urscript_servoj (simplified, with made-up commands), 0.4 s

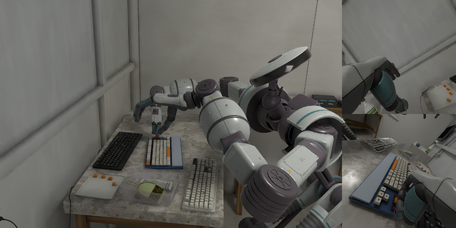R joints -29 79 61 95 121 -77 -80, 505 -643 41, 0 0 -100, 35 94 0, 1, tips 24 41 133, 27 70 136, 9 56 78. L joints 128 43 -66 132 45 -81 67, 677 -2 384, 49 -19 -85, -80 30 -52, 77, tips 21 -9 153, 30 -107 154, 6 -107 154. Torso joints 284. Base. Camera 925 1209 873, -25 -91 -34, -97 26 1
right: servoj([-0.5009, 1.3711, 1.0570, 1.6629, 2.1134, -1.3456, -1.3893])
right: rq_move(252)
right: set_thumb([0.024, 0.041, 0.133])
right: set_index([0.027, 0.070, 0.136])
right: set_middle([0.009, 0.056, 0.078])
left: servoj([2.2295, 0.7461, -1.1446, 2.3099, 0.7863, -1.4084, 1.1647])
left: rq_move(89)
left: set_thumb([0.021, -0.009, 0.153])
left: set_index([0.030, -0.107, 0.154])
left: set_middle([0.006, -0.107, 0.154])
set_torso([0.284])
set_base([0.000, 0.000, 0.0000])

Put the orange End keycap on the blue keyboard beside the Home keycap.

right: servoj([-0.5024, 1.3718, 1.0436, 1.6622, 2.1142, -1.3330, -1.3970])
right: rq_move(255)
right: set_thumb([0.025, 0.047, 0.131])
right: set_index([0.028, 0.065, 0.133])
left: rq_move(88)
left: set_thumb([0.022, -0.009, 0.153])
set_base([0.000, 0.000, 0.0001])
